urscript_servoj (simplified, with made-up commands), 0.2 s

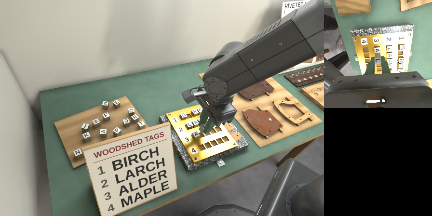R joints -8 32 115 0 32 -56, 405 -19 80, 1 0 -100, 90 -43 1, 17. Torso joints 481. Base. Camera 300 381 554, 37 -57 -74, -76 -64 10
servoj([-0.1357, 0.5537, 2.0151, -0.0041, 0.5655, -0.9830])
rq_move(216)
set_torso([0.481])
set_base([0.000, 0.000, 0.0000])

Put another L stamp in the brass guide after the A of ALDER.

servoj([-0.1357, 0.5889, 2.0190, -0.0042, 0.5264, -0.9827])
rq_move(255)
